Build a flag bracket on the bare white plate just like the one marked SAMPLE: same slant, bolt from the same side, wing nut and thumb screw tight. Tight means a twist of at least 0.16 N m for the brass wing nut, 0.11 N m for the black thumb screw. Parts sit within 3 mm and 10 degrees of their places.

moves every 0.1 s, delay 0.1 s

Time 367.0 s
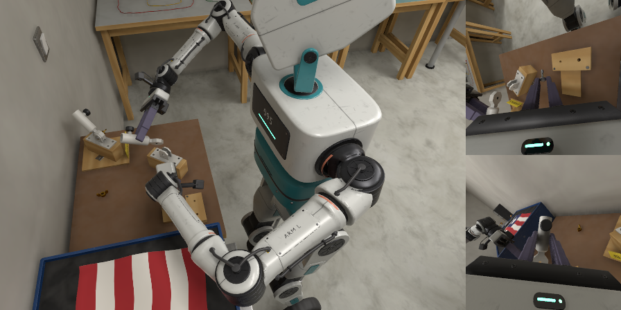C548 R425689437472528408445573539031e495634541 L456714411499579561523559423017e505653313

R506491517485508509500 L472502520511492487500
R507493516485510509500 L472502521511492487500
R507496514486511509500 L473502522511491487500
R507500512487512509500 L474502521511491487500
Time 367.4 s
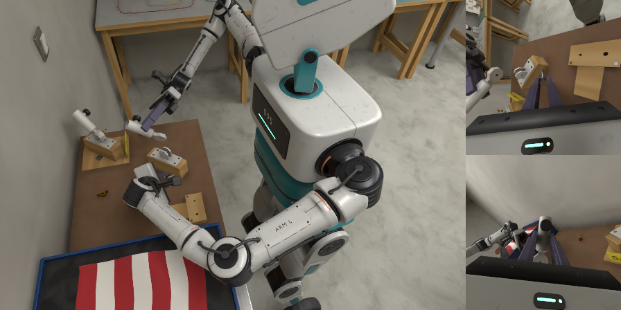C548 R428685445459504409439573530031e497631542 L445715420506568573543564436017e501661325

R507503509488513508500 L478501520511491487500
R506506508489514507500 L482500519511491488500
R503509506491513505500 L488500516510492489500
R501510504493511504500 L493499513508494491500
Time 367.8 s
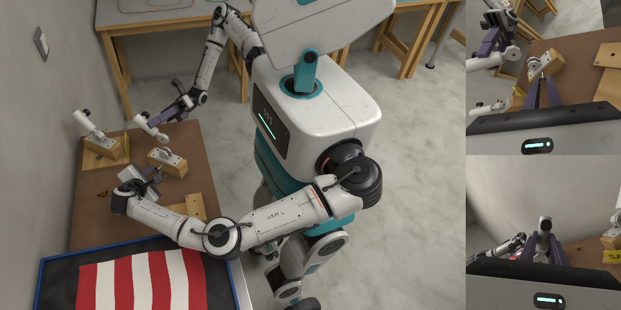C548 R431686449443482420436571530031e496639542 L436716429509553584563563454017e497667341

R501509502496507503500 L497499509505496494500
R501506500498503501500 L499499505503497497500
R500503499499501500500
R500501500
